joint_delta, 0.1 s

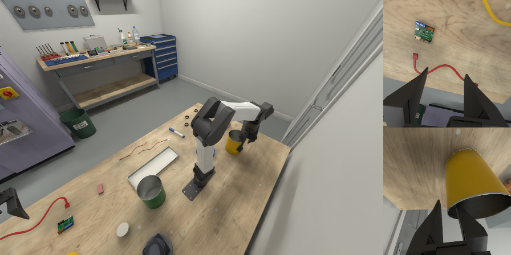R joints -104 -3 113 47 79 -27, -7 -610 100, 9 -42 -90, 97 26 -3, 29. L joints -1 25 77 79 87 2, 397 295 108, -1 -5 -100, -5 100 -5, 75. Camera -104 -61 650, 49 -53 -69, -73 -68 0

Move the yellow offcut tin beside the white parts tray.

R500503499502500500471
